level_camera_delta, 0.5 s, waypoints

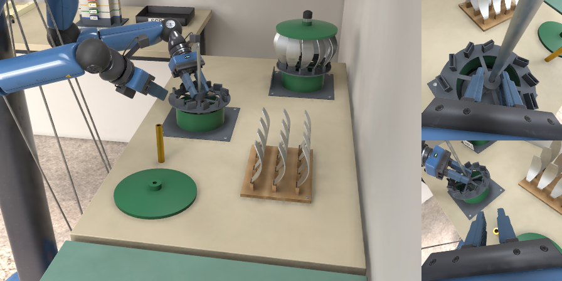R -141 545 1200, 54 64 54, 71 0 -70, 24. L -43 648 1427, 40 64 -65, -85 -1 -53, 31. Base. Camera 750, -1 50 87, 100 1 0

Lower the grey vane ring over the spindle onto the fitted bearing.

R500500500 L500507500501500500515
